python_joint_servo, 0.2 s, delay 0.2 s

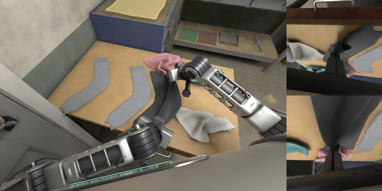R joints 13 37 -27 108 23 -68 28, 489 -239 861, 57 6 -82, -11 99 0, 3. L joints 18 9 -79 116 -2 -83 40, 262 -110 862, 42 -40 -82, 69 72 0, 3. Torso joints 479. Base. Head -12 57. Camera 108 -14 1338, 53 -11 -84, -20 -98 0
right.servo_j([0.223, 0.646, -0.475, 1.876, 0.404, -1.190, 0.491])
right.gripper.move(0.003)
left.servo_j([0.322, 0.156, -1.380, 2.028, -0.036, -1.445, 0.690])
left.gripper.move(0.003)
torso.move(0.479)
base.move(0.000, 0.000, 0.000)
head.move(-0.201, 1.001)

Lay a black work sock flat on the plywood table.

right.servo_j([0.284, 0.541, -0.536, 1.784, 0.329, -1.189, 0.501])
right.gripper.move(0.001)
left.servo_j([0.325, 0.268, -1.342, 2.056, 0.010, -1.362, 0.667])
left.gripper.move(0.001)
head.move(-0.199, 1.001)
